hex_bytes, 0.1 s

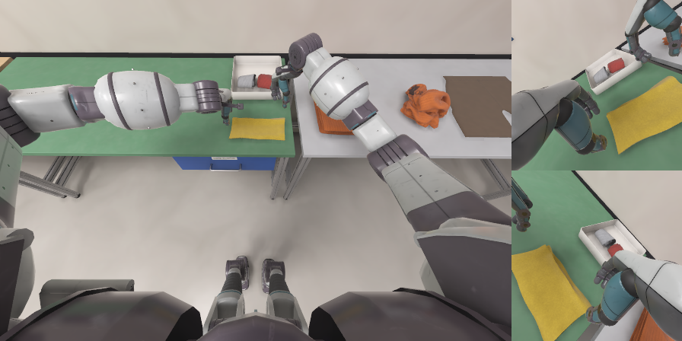R 115 574 662, 9 98 -19, -41 21 89, 55, tips 21 20 153, 30 96 154, 6 96 154. L -124 575 569, 0 100 10, -1 10 -100, 50, tips 21 -22 153, 30 -93 155, 6 -93 155. Base. Head 0 63. Camera 1513, 0 89 45, 100 0 0

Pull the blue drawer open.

8297F77F47CD7EE76E88C8008008008008008008008008007D289D7F6889800803948800800800800800800800800800800800800800800
